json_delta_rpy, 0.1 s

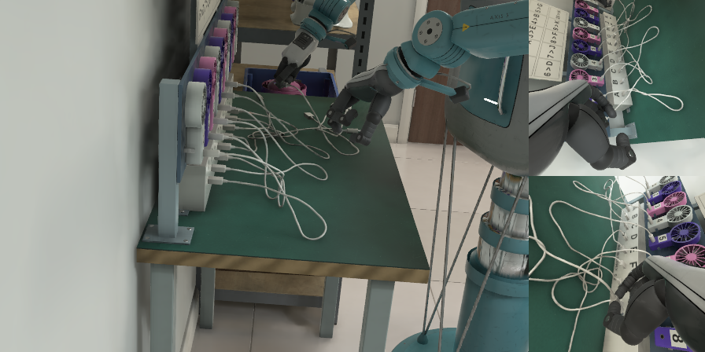R 404 -419 103, 28 -28 -92, 70 71 0, 1, tips 18 36 106, 18 58 107, 6 45 62. L 498 191 201, 48 12 -87, -22 97 1, 18, tips 17 -24 106, 17 -70 108, 7 -44 75. Base. Camera 940 1234 605, -27 -88 -39, -96 27 6

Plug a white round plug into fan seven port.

{"right": {"position": {"x": 11.3, "y": 4.5, "z": 5.7}, "rotation": {"roll": -0.2, "pitch": -0.5, "yaw": 3.7}, "grip": 0.00}}
